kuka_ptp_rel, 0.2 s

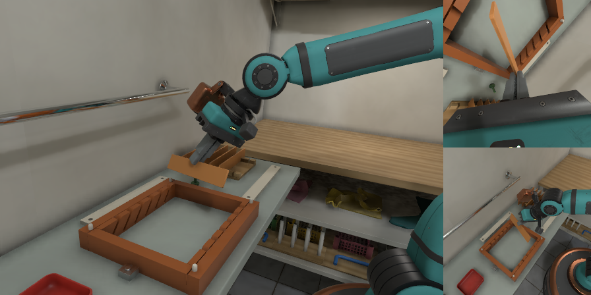R joints -29 -21 129 3 38 49, 489 246 125, 48 30 -82, 24 86 46, 3. Camera 96 704 345, 56 -77 -30, -80 -60 6

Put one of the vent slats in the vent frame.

PTP_REL {A1 -1.40, A2 0.95, A3 1.08, A4 11.18, A5 -3.18, A6 -13.56}
GRIP(0.0)
